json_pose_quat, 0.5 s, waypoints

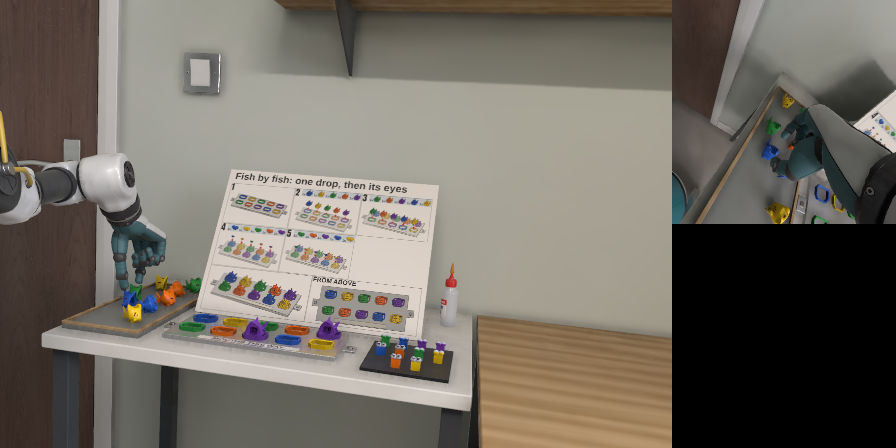R 324 -307 60, 1 0 -100, 99 -14 1, 20, tips 15 22 124, 15 72 125, 6 43 74, -10 40 66, -21 39 60. Base. Camera -756 -734 336, 99 5 -13, 6 -100 6
{"arm": {"position": [0.324, -0.307, 0.060], "rotation": [0.003, 0.756, 0.655, 0.001], "gripper": 0.020, "thumb": [0.015, 0.022, 0.124], "index": [0.015, 0.072, 0.125], "middle": [0.006, 0.043, 0.074], "ring": [-0.010, 0.040, 0.066], "little": [-0.021, 0.039, 0.060]}, "base": [0.000, 0.000, 0.000]}

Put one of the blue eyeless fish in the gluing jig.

{"arm": {"position": [0.323, -0.308, 0.029], "rotation": [0.002, 0.756, 0.655, 0.002], "middle": [0.006, 0.044, 0.074], "little": [-0.021, 0.039, 0.059]}}
